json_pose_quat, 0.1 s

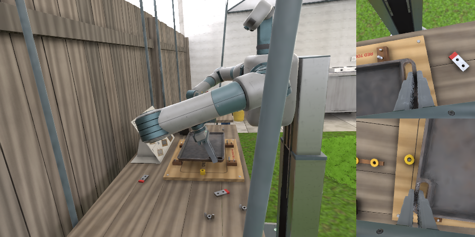R 424 -379 872, 0 1 -100, 3 100 1, 8. L 283 32 876, -39 1 -92, 3 100 0, 8. Base. Camera 253 1014 1372, 19 -94 -27, -98 -18 -8
{"right": {"position": [0.424, -0.379, 0.872], "rotation": [0.002, -0.013, -1.000, -0.005], "gripper": 0.008}, "left": {"position": [0.283, 0.032, 0.876], "rotation": [0.199, -0.013, -0.980, -0.004], "gripper": 0.008}, "base": [0.000, 0.000, 0.000]}

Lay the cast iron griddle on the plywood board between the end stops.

{"right": {"position": [0.424, -0.387, 0.876], "rotation": [-0.002, 0.000, -1.000, -0.001], "gripper": 0.000}, "left": {"position": [0.272, 0.019, 0.878], "rotation": [0.208, 0.000, -0.978, 0.002], "gripper": 0.000}}
